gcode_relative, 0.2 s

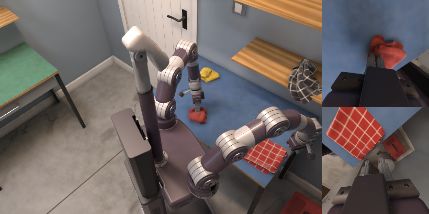R 544 -208 902, 2 9 -100, 98 -18 0, 30. L 327 318 788, -4 -26 -97, -41 -88 25, 8. Base. Camera -210 -591 2066, 21 62 -76, 90 -42 -9

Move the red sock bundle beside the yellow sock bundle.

T2 G91 G1 X0.8 Y1.9 Z0.3 A0.1 B-0.1 C0.0 S7.4
